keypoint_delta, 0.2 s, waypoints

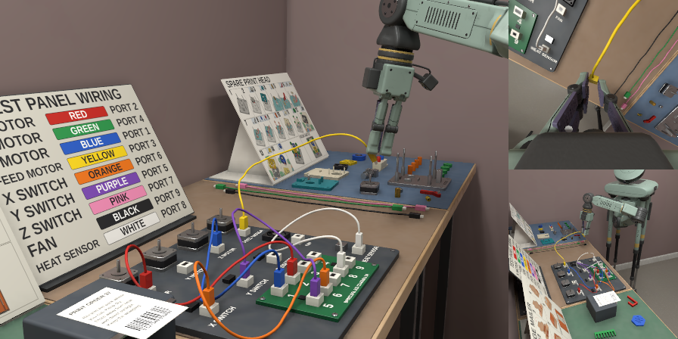R 230 179 1028, -15 99 2, -8 -3 100, 15. Base. Camera 1199, 0 22 98, 100 0 0

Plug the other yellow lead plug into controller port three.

R496478449454488514458487499 B500500500
